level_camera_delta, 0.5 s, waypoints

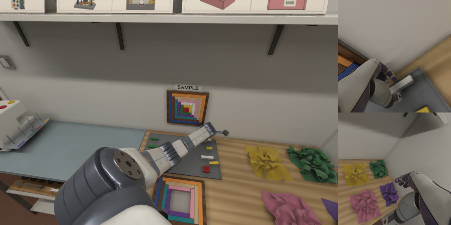R 448 216 224, 0 100 0, 86 0 52, 96, tips 15 -12 123, 21 106 124, 4 106 125, -13 107 122, -28 104 102. L 239 711 691, 1 100 9, -14 9 -99, 13, tips 15 -27 124, 15 -67 125, 7 -43 74, -10 -40 66, -22 -39 60. Base. Camera 738, 0 58 81, 100 0 0

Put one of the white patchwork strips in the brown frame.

R500500500 L500505499500500500496t500496500i500504500m500500500r500500500l500500500
